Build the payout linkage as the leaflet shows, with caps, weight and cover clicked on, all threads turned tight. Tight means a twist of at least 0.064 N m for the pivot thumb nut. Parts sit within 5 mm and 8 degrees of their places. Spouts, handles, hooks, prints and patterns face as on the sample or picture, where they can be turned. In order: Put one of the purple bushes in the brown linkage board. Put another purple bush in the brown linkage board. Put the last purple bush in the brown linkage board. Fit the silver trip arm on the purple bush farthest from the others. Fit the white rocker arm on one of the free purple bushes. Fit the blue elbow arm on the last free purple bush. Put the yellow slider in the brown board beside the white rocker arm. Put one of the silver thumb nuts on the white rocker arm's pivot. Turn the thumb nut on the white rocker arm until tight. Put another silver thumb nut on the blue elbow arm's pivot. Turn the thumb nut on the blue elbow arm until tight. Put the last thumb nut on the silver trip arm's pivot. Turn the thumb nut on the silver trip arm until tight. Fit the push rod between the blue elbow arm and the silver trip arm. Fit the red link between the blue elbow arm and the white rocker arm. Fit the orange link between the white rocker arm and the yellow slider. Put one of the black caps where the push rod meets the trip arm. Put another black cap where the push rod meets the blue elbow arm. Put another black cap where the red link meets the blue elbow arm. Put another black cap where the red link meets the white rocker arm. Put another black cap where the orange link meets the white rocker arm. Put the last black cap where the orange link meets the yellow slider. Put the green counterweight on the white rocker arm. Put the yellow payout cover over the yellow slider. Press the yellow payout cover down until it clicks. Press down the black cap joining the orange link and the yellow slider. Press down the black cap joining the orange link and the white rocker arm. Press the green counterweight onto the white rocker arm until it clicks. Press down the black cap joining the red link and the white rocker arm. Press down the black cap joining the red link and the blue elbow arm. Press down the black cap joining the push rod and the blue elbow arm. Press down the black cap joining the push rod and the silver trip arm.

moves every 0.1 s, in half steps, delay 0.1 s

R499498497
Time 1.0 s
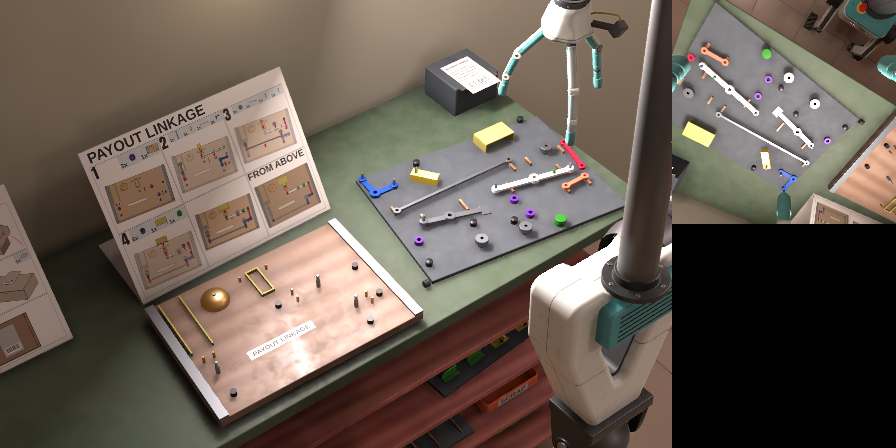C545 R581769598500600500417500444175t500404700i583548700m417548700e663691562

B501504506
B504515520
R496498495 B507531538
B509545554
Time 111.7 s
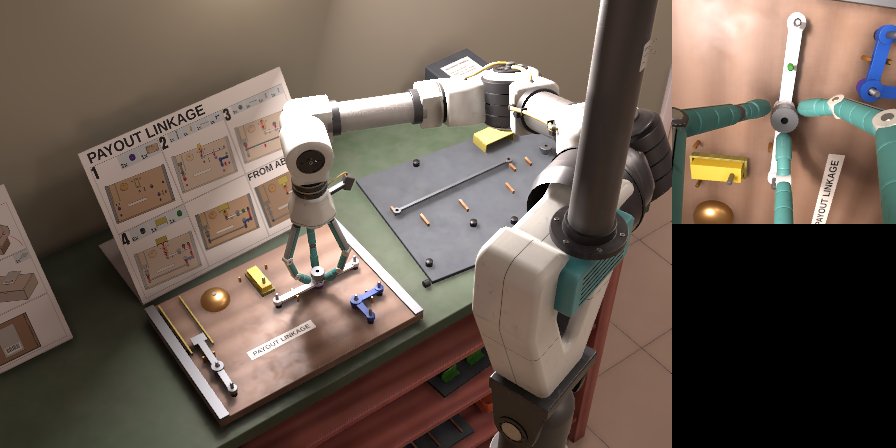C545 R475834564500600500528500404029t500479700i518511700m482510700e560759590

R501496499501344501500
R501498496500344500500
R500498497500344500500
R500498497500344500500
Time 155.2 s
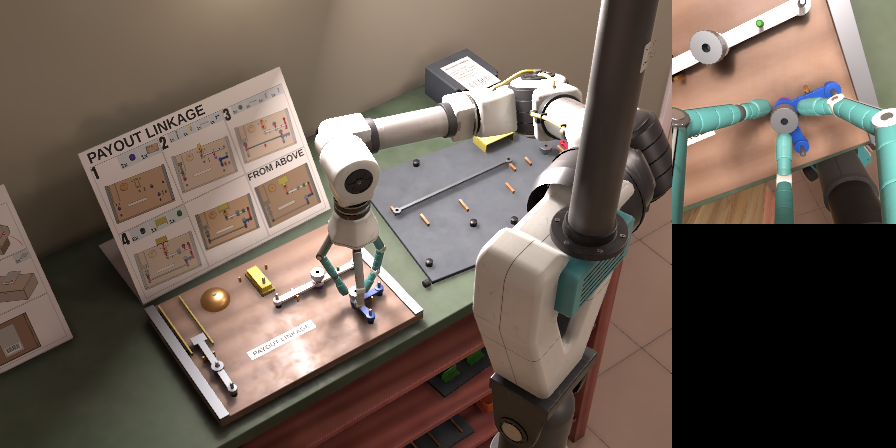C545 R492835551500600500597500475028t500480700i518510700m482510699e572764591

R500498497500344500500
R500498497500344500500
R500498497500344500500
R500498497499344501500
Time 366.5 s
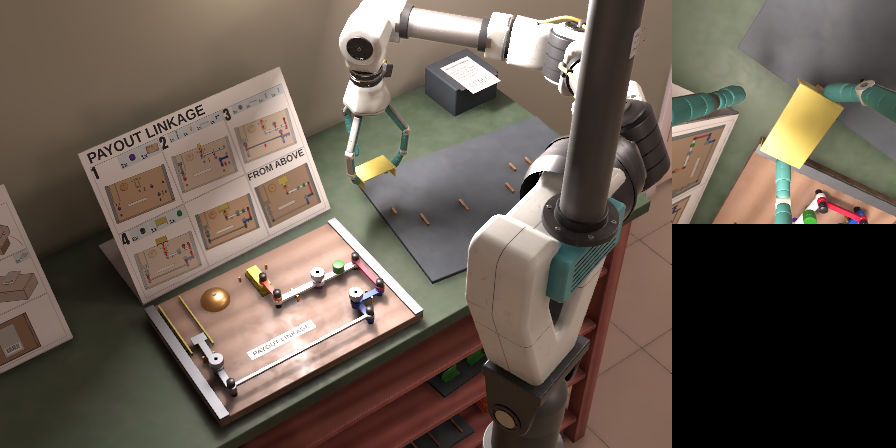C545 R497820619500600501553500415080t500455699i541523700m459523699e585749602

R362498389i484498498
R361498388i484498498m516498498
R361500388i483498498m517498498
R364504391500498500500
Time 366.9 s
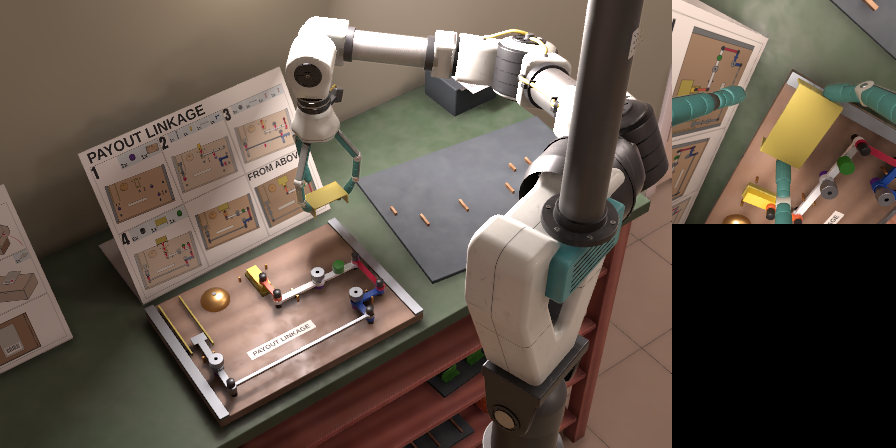C545 R477820603500600500553500415080t500455699i541523700m459523699e563752598

R371516395m518497498
R383526406
R404542421
R430550443i482498497m519497498
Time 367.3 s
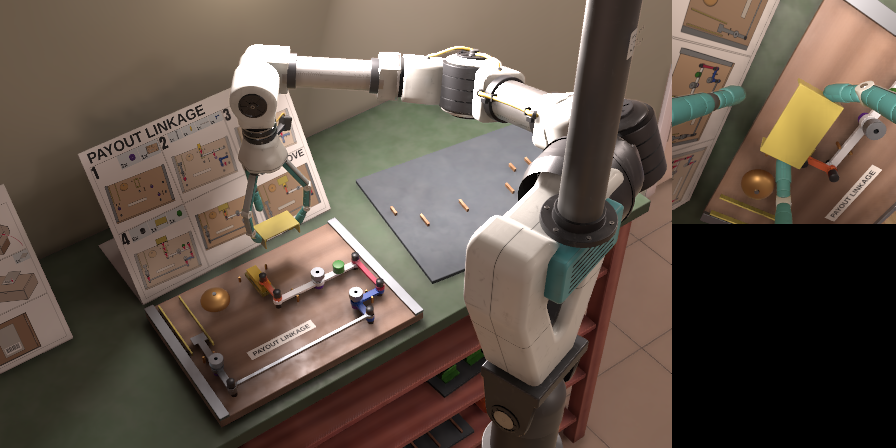C545 R452822584501600500554500416080t500455699i541523700m459523699e541754590

R459552464
R480544481
R494528492m520497498
hold
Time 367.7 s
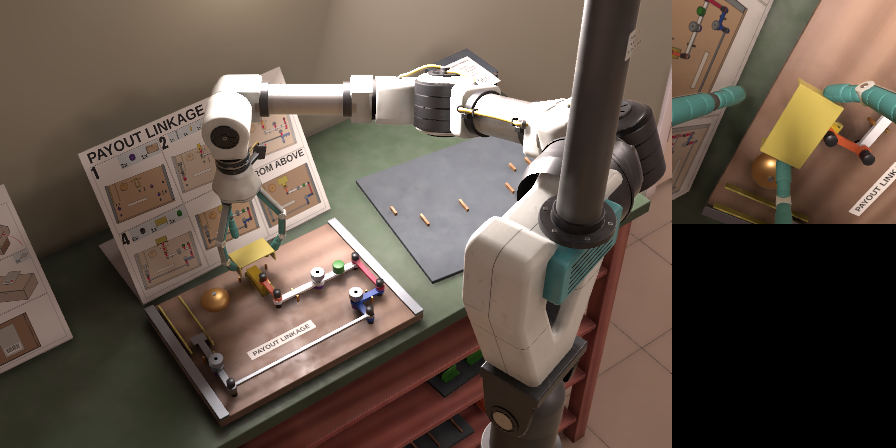C545 R443830577501600500554500416080t500455699i540523699m459523699e532757583

R500500497i481497498
Rm520497498
Rm521497498
hold
R501500496501500501500i480497497
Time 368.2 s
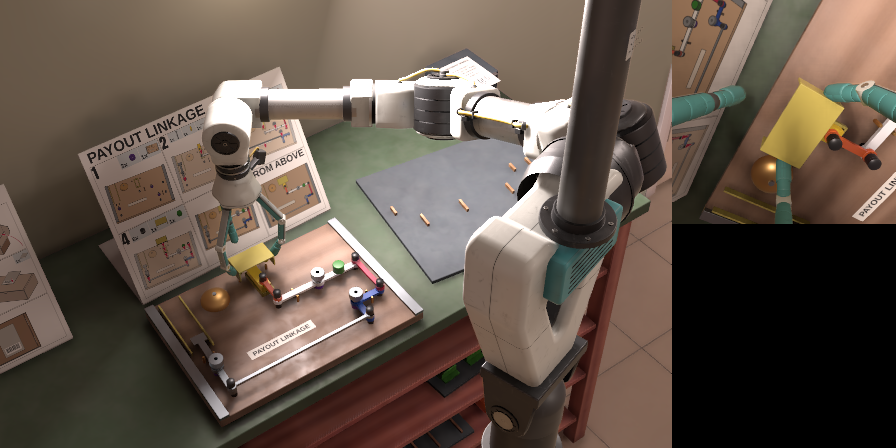C545 R443833576500600500554500416080t500455699i541523699m459523700e532757583

R501506496502502504500
R503510494i479497497m521497497
R501512496
R501512496m522497497
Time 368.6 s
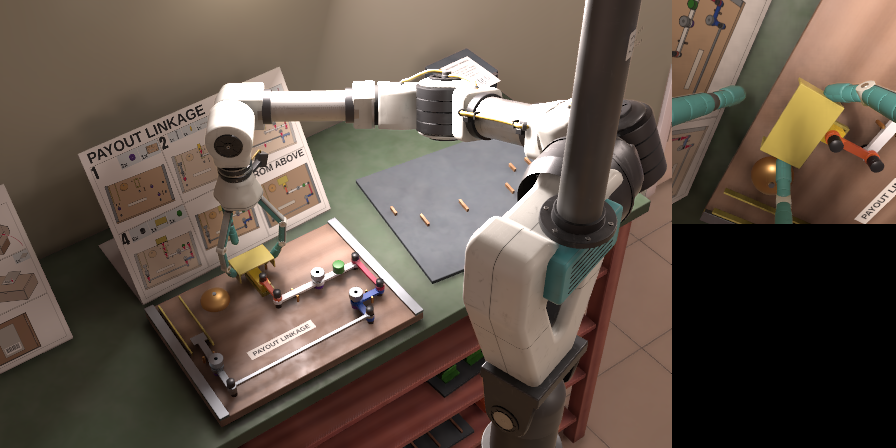C545 R443834576499600501553502415080t500455699i541523699m459523700e533758583

R500514497i478497497
R500512497
R500512497
R500510497m523497496
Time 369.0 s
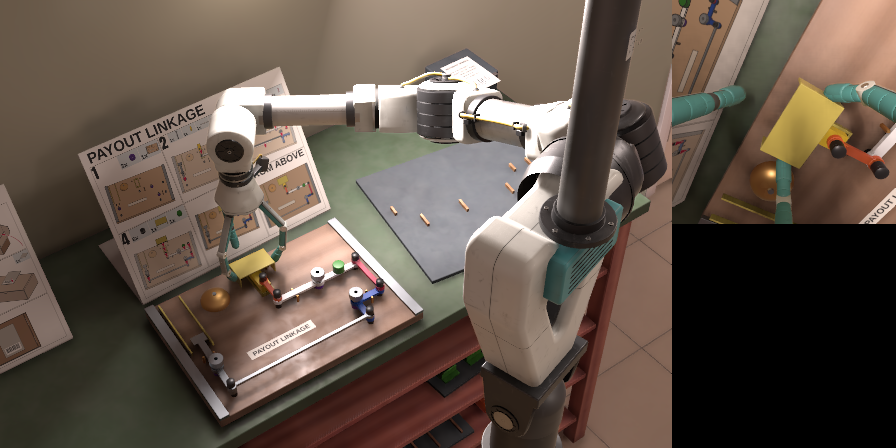C545 R443836576499600501553502415080t500455699i541523699m459523700e533759582

Ri477496497
hold
hold
Rt500497500i479498497m521498497
Rt500492500i484501498m515501498
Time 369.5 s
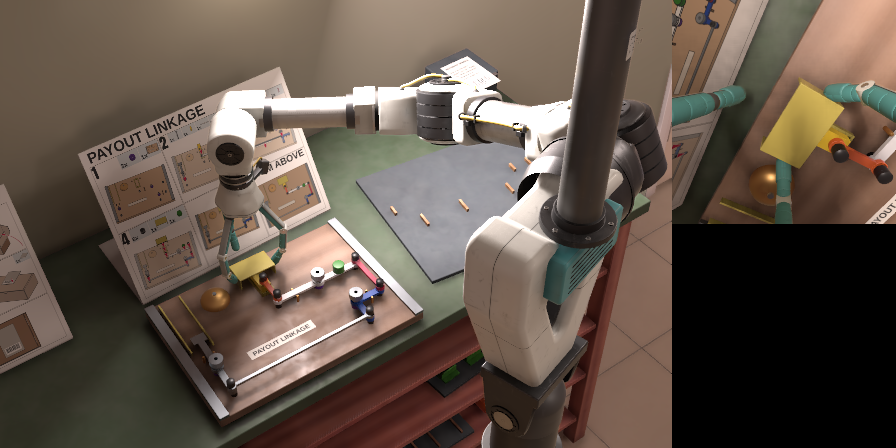C545 R443838576498600501553502415080t500455699i541523699m460523699e533760582

Rt500488500i490504499m510505499
Ri491505499m508505499
Ri493505500m506505499
Ri495505500m505505499
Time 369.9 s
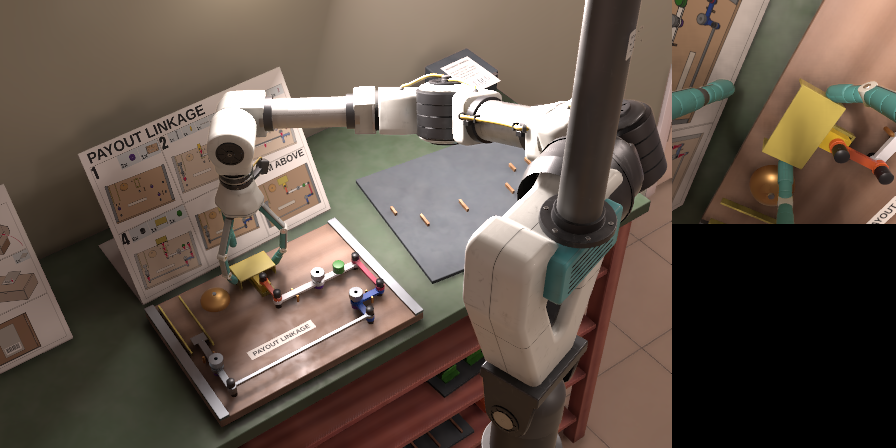C545 R442838576498600501553502415090t500443699i541525699m459526699e533760582

Ri496505500m503505500
Ri498505500m501504500
Ri500504500m500503500
Ri501503500m498502500
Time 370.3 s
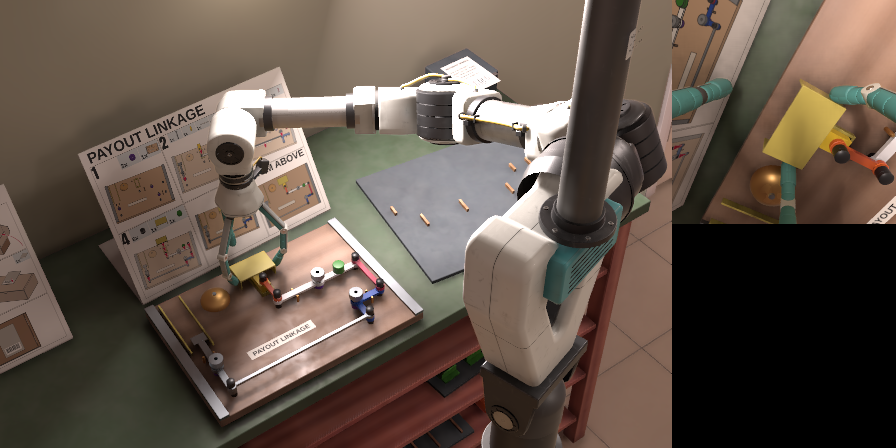C545 R442838576498600501553502415094t500442699i542529700m458530699e533760582

Ri502502500m497501500
Ri503501500m495500500
Ri506498500m494498500
Ri506497500m495498500
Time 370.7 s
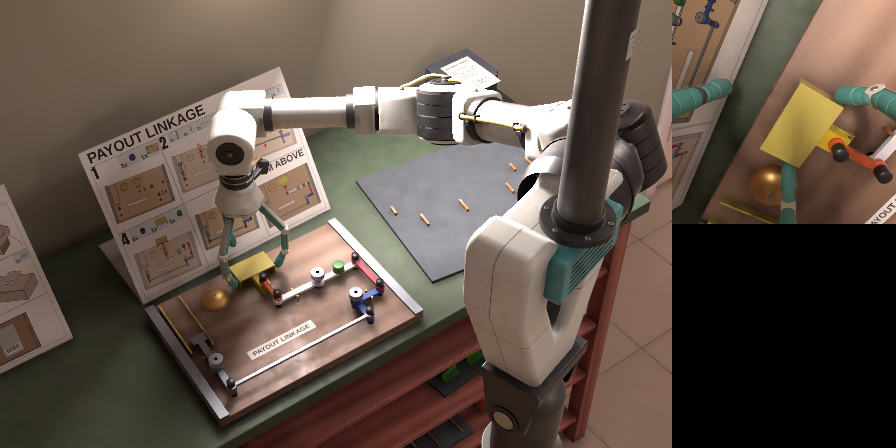C545 R443838576498600501553502415099t500442699i544532700m455531699e533760582

hold
hold
R500478497
R501456496
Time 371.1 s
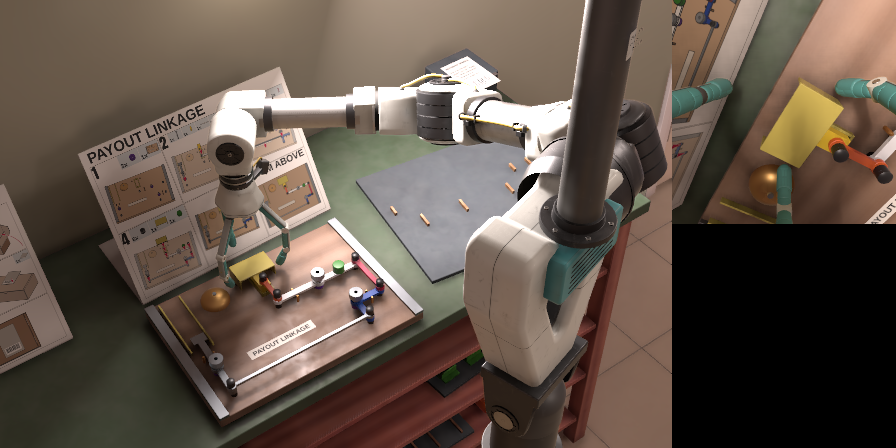C545 R443838576498600501553502415103t500442699i550529700m450529699e533760582

R504432493
R508426486500500497500
R514442477
R518466470498500496500
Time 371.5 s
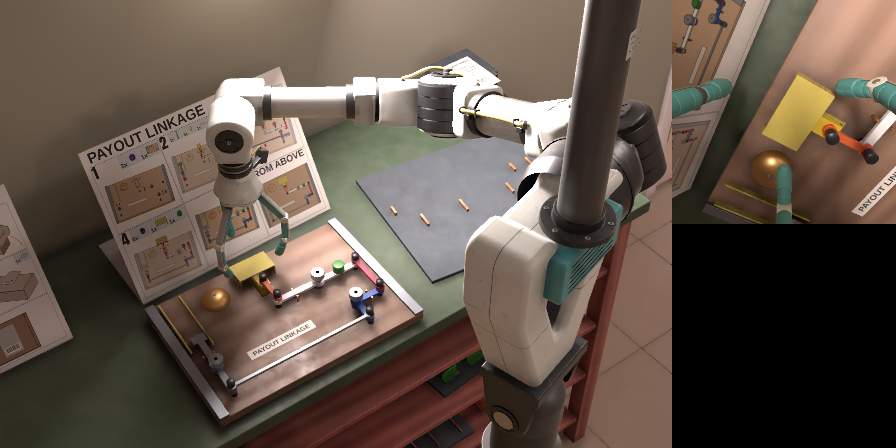C545 R443829575498600501553502415103t500442699i550529700m450529699e533757584

R513486474
R509496484
hold
hold
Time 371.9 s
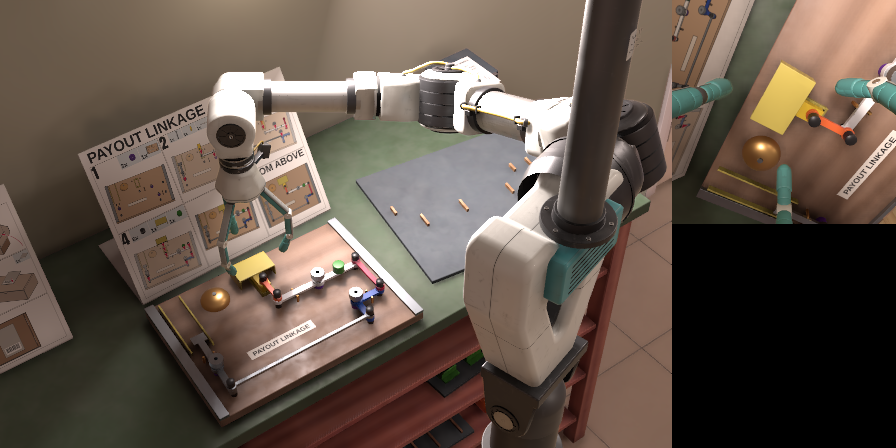C545 R445825572500600500553500415103t500442699i550529700m450529699e534756585

hold
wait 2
Rt500507503i498499501m502499502
Rt500538508i487494507m511493507
Rt500574504i466485512m529482512
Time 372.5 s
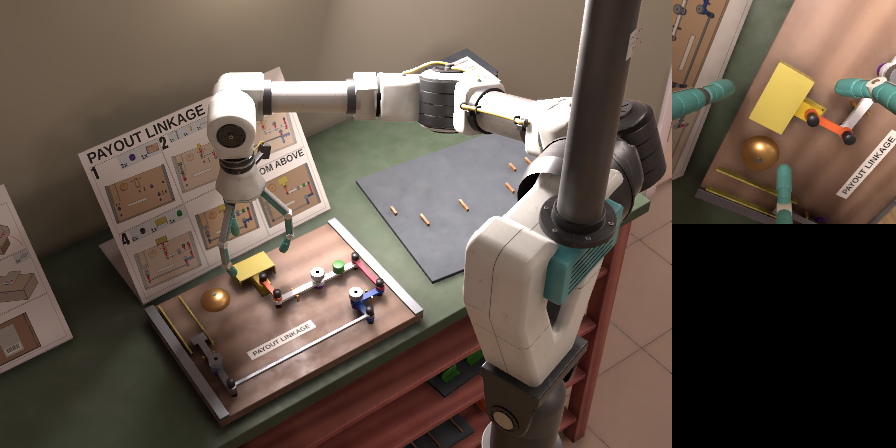C545 R445825572500600500553500415097t500448702i549528701m451529701e534756585

Rt500597486i456481510m538476511
Rt500594464i465485505m535479505
Rt500554472m523486500
Rt500519487
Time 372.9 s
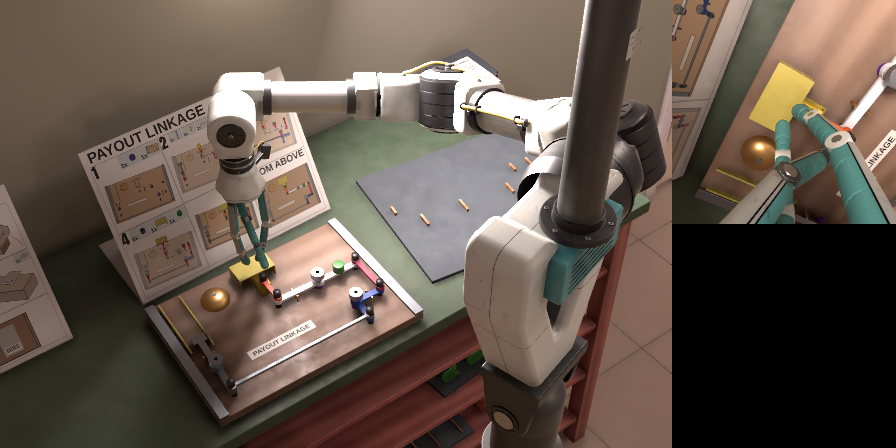C545 R445825572500600500553500415046t500568682i505510714m492504713e534756585

Rt500497502i499499499m504498499
Rt500481512i499497490m508497490
Rt500455521i503496468m497504468
Rt500444518i508498445m489509445
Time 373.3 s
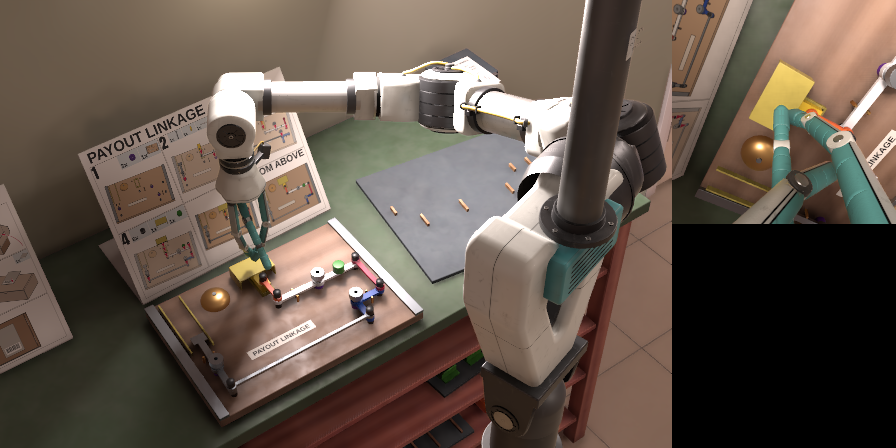C545 R445825572500600500553500415037t500561686i500507707m504495705e534756585

Rt500454509i512501447m482514450
Ri510503467
Rt500483504
Rt500492501m498502497
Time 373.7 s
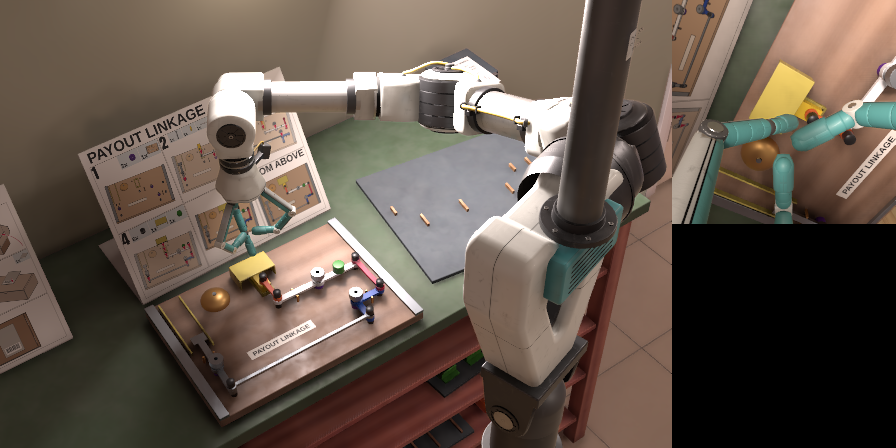C545 R445825572500600500553500415010t500508699i511507649m488506649e534756585

hold
R499502499500486500500
R496510502500462500500m500500499
R494522503500432500500
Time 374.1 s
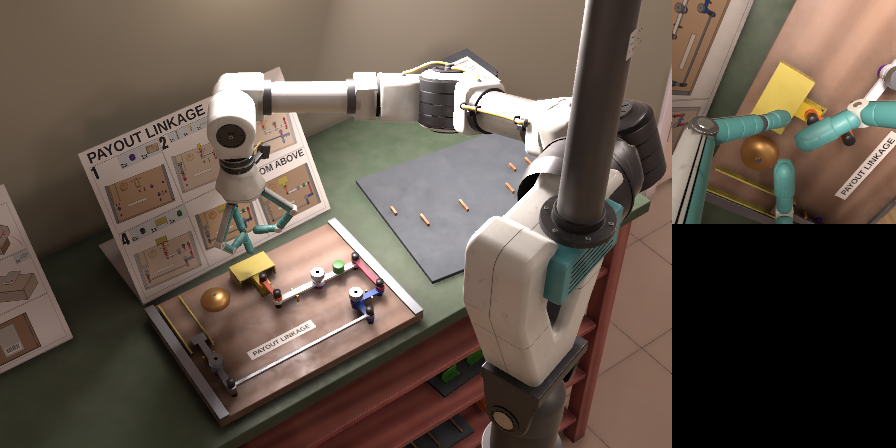C545 R445826572500600500556500417009t500500700i514508646m486508646e534756585

R496532502499408501500
R497536500499400501500
R500532497499404501500
R501526499501426501500
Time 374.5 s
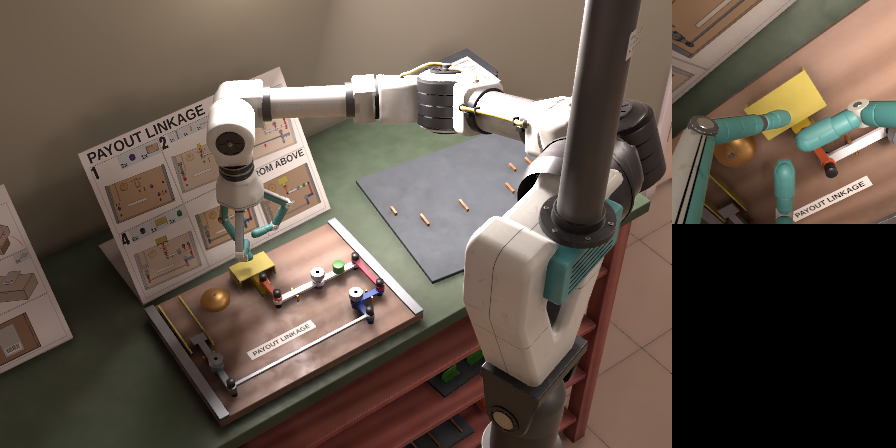C545 R444831572500600499589500454008t500500700i514508646m487508646e533755584

R500522497501454501500
R500520497
R500520497
R501520496
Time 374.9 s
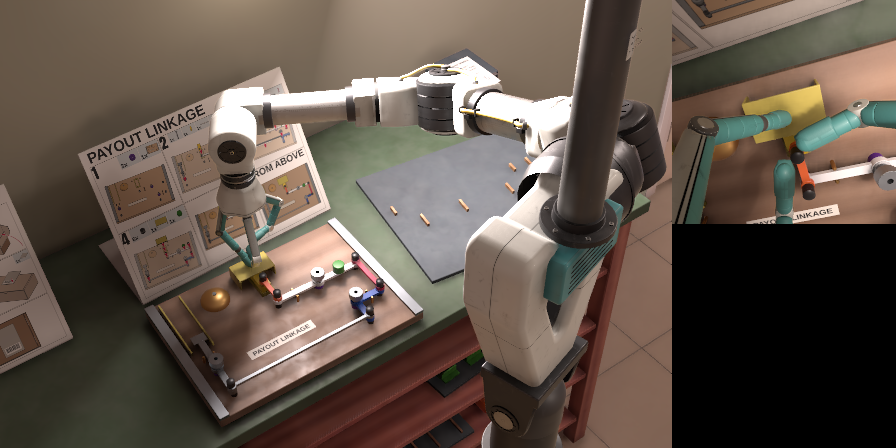C545 R444834573499600500598500479009t500501699i514508646m487508646e533756584

R503526497t500498501
R504528496t500496502
hold
hold
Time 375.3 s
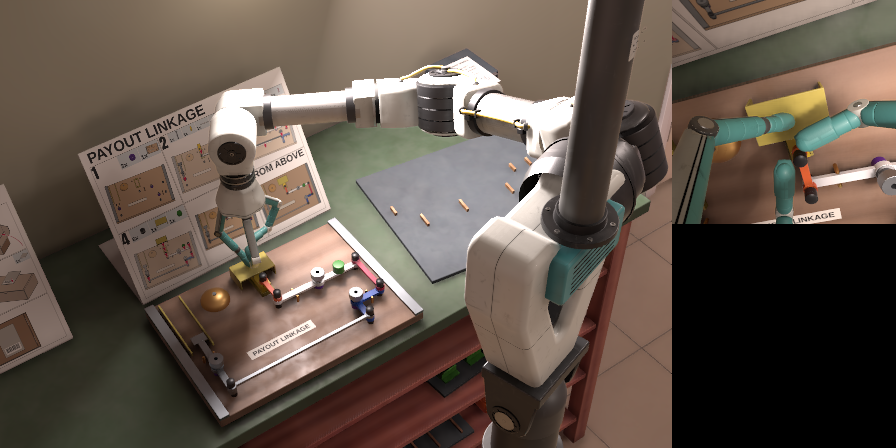C545 R443835573499600500598501479011t500504697i514508646m487508646e533756584

Rt500494503
Rt500493504
hold
R507520496t500492504
R507504496t500491505
R508484494500496497500
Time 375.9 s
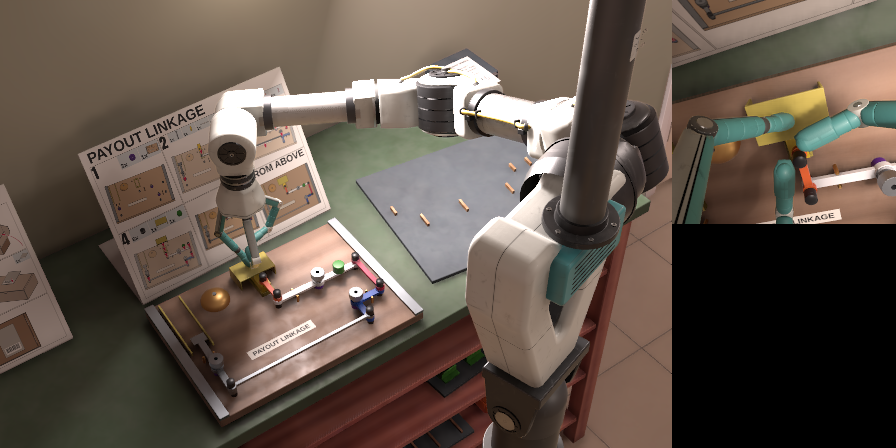C545 R444835573499600500598501479011t500504697i514508646m487508646e532756584

R512464484500474497500t500490505
R518450473500446500500t500492504
R526454458500418500500t500501500
R531474452500402500500t500505498
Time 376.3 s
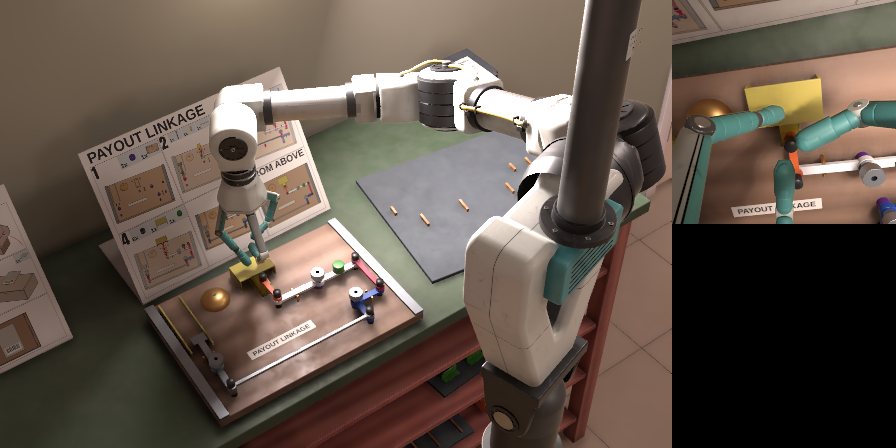C545 R446830570500600500600500497012t500494703i514508646m487508646e533754585

R529498458500404500500t500505497
R519510468500414500500t500503498
R511516483500442500500
R505518491
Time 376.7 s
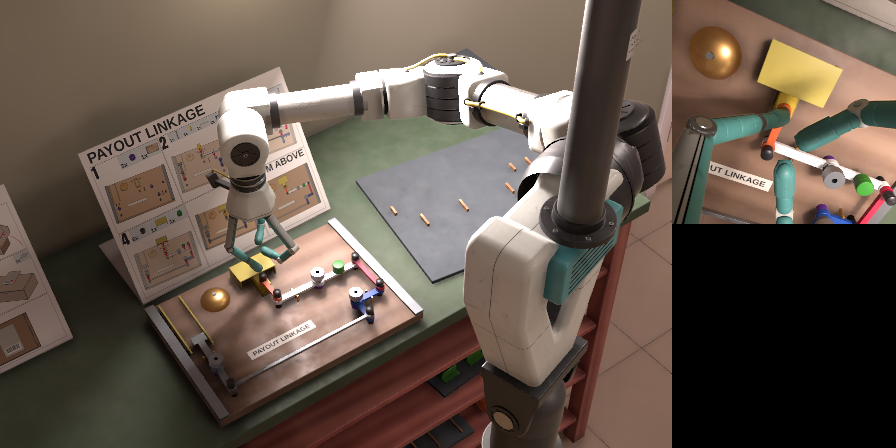C545 R450830564499600500588500547008t500500700i514508646m487508646e536753587

R501520496
R500520497
R501522499
R503526500
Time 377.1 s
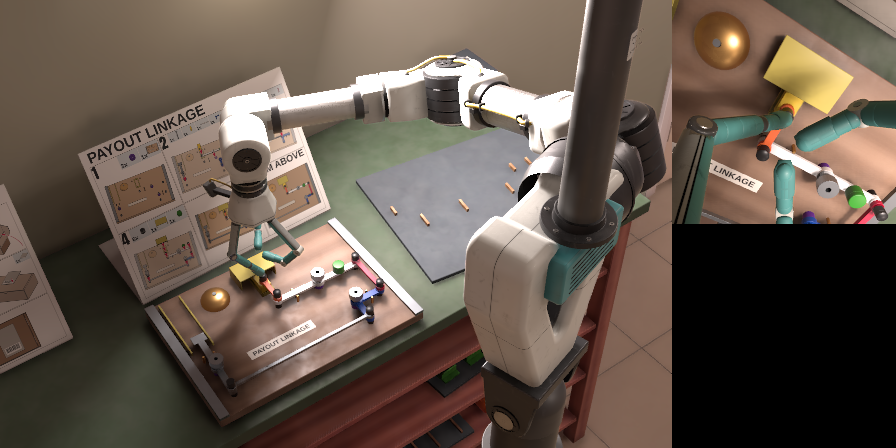C545 R450832564499600500584501555010t500502698i514508646m487508646e536753587

R504526501
hold
hold
hold
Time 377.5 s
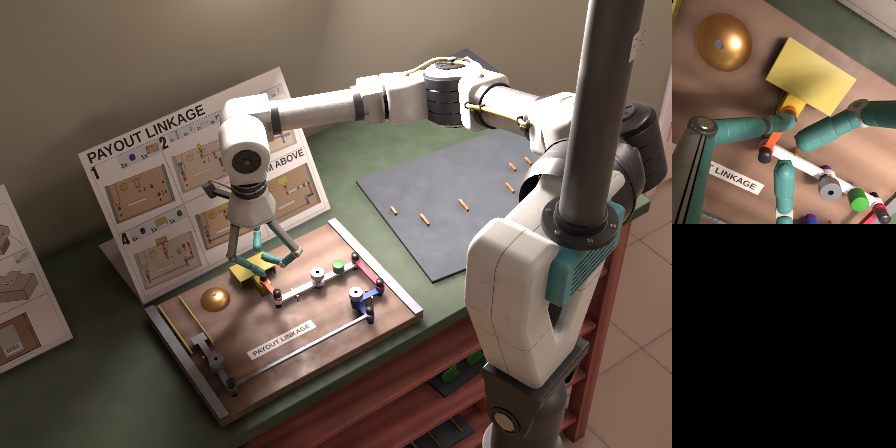C545 R449832563499600500584501555011t500505696i514508646m487508646e536754587

R507528501t500494504
R507530501
R507532501t500493505
Rt500492505
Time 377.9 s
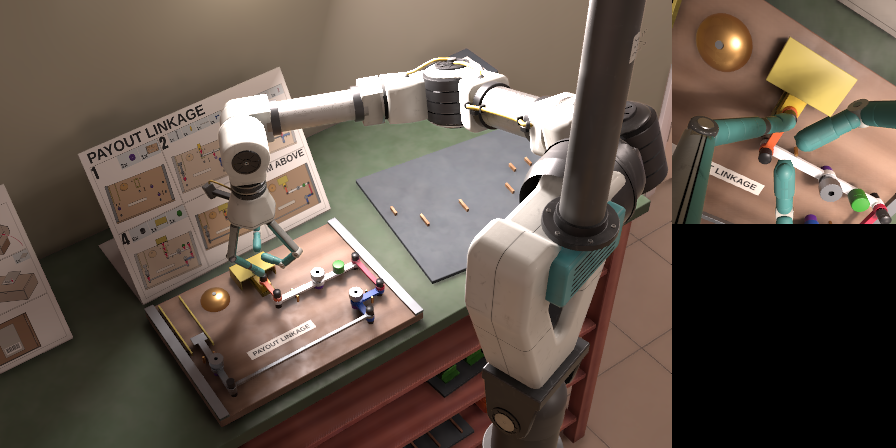C545 R449832563499600500584501555012t500505696i514508646m487508646e536754587

Rt500490506
Rt500489506
Rt500488506
Rt500486507
R509522503
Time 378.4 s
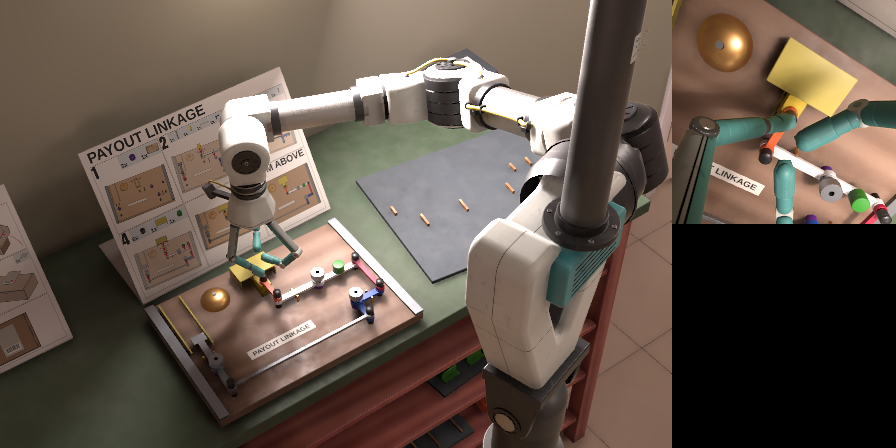C545 R449832563499600500584501555012t500505697i514508646m487508646e536754587

R509506503t500485507
R514490494t500485507
R521476478
R529474458t500489504
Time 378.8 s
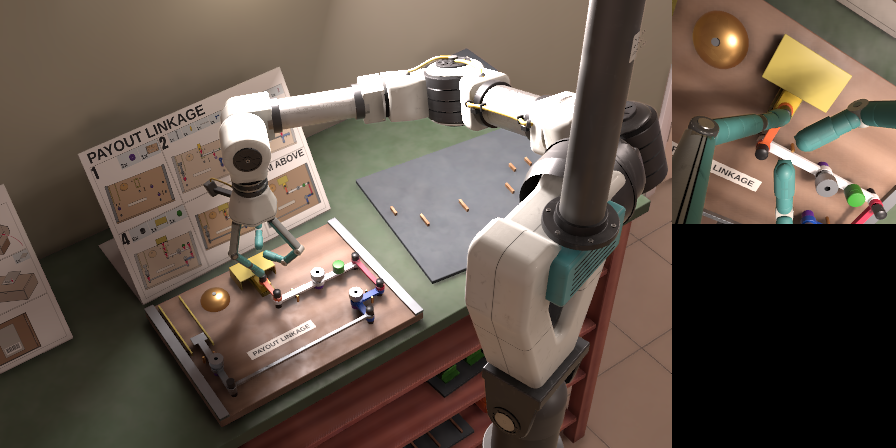C545 R450831564499600500584501555010t500497702i514508646m487508646e536753587

R535480442t500496501e514508505
R534490444t500507497
R528504455t500510496
R516512474t500508496
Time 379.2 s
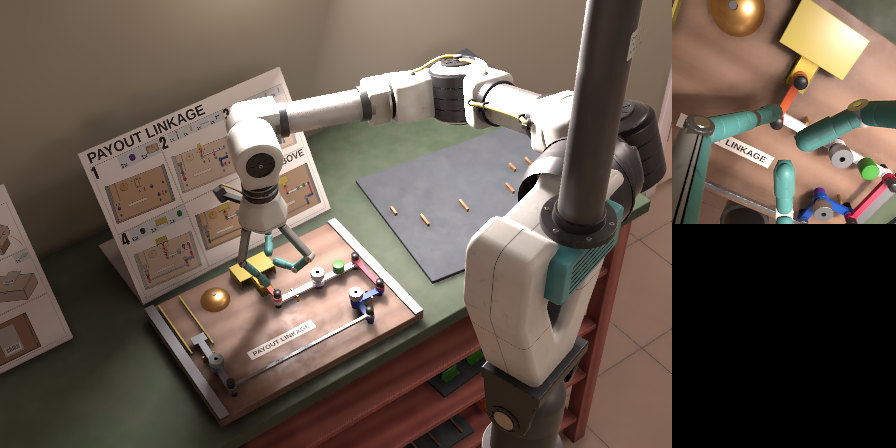C545 R456829556499600500584500554012t500494702i514508646m487508646e538754588

R508516486
R503518494
R501518496
R500518497
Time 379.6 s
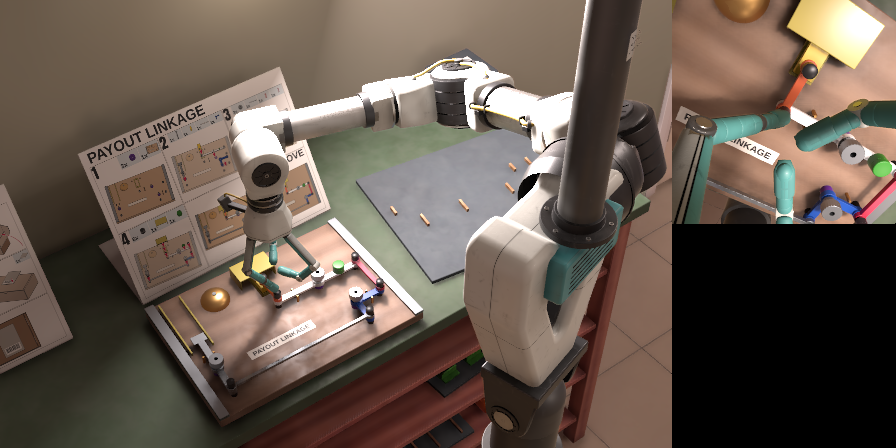C545 R457831554499600500584500554008t500500699i514508646m487508646e539756588

R503520497
R503526497
R504530498t500497502
R506532500t500497503
